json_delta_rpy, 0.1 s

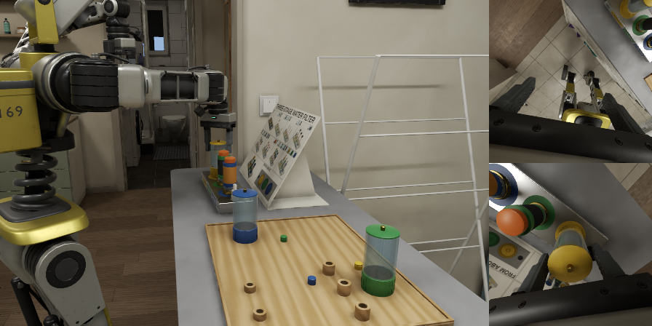R 556 2 132, 0 0 -100, -32 95 0, 68. L 320 180 361, 0 0 -100, 0 -100 0, 110. Base. Camera -294 -958 414, 69 68 -25, 70 -71 0

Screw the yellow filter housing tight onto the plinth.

{"right": {"rotation": {"roll": 0.0, "pitch": 0.0, "yaw": 3.0}, "grip": 0.46}}
